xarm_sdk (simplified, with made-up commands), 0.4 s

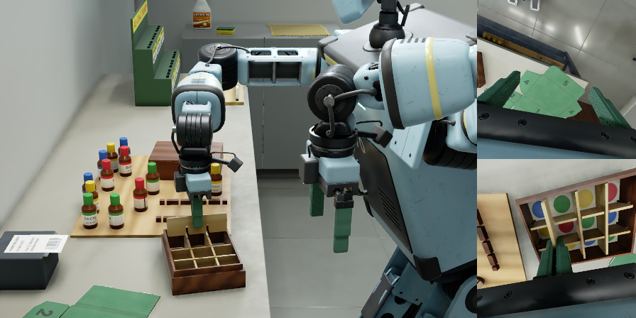R 462 -36 90, 0 1 -100, -3 100 1, 3. L 313 399 283, 0 0 -100, 0 100 0, 110. Base. Camera 617 1297 761, -17 -92 -37, -98 18 0
right.set_servo_cartesian([462.2, -36.0, 89.7, 179.6, 0.0, -178.2])
right.set_gripper_position(21)
left.set_servo_cartesian([313.3, 399.2, 283.4, -180.0, 0.1, -179.9])
left.set_gripper_position(850)
base.move(0.0, 0.0, 0.0)

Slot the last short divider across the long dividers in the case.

right.set_servo_cartesian([462.0, -35.5, 68.8, 180.0, -0.2, -178.2])
right.set_gripper_position(0)
left.set_servo_cartesian([313.7, 399.2, 283.0, -180.0, 0.1, -179.9])
